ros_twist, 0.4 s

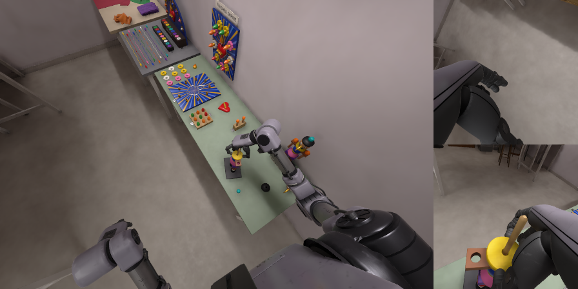R 385 -237 241, -28 19 -94, 74 66 -8, 31, tips 17 16 109, 24 77 110, 5 45 63, -12 43 56, -28 40 51. L 276 329 274, -34 28 -90, -93 1 36, 96, tips 15 12 123, 26 -105 124, 5 -106 125, -16 -106 122, -40 -102 103. Base. Head -28 66. Camera 213 -28 935, 36 -19 -91, -47 -88 0

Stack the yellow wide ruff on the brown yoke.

right_twist: {linear: {x: 0.005, y: -0.002, z: 0.006}, angular: {x: 0.00, y: 0.00, z: 0.00}}
right_gripper: {position: 0.030}
right_thumb: {thumb_x: -0.002, thumb_y: -0.012, thumb_z: 0.005}
right_index: {index_x: 0.000, index_y: 0.015, index_z: 0.003}
right_middle: {middle_x: 0.000, middle_y: 0.000, middle_z: 0.000}
right_ring: {ring_x: 0.000, ring_y: 0.000, ring_z: 0.000}
right_little: {little_x: 0.000, little_y: 0.000, little_z: 0.000}
left_twist: {linear: {x: 0.000, y: 0.000, z: 0.000}, angular: {x: 0.00, y: 0.00, z: 0.00}}
left_gripper: {position: 0.096}
left_thumb: {thumb_x: 0.000, thumb_y: 0.000, thumb_z: 0.000}
left_index: {index_x: 0.000, index_y: 0.000, index_z: 0.000}
left_middle: {middle_x: 0.000, middle_y: 0.000, middle_z: 0.000}
left_ring: {ring_x: 0.000, ring_y: 0.000, ring_z: 0.000}
left_little: {little_x: 0.000, little_y: 0.000, little_z: 0.000}
cmd_vel: {linear: {x: 0.000, y: 0.000}, angular: {z: 0.000}}
head: {pan: 0.00, tilt: 0.00}
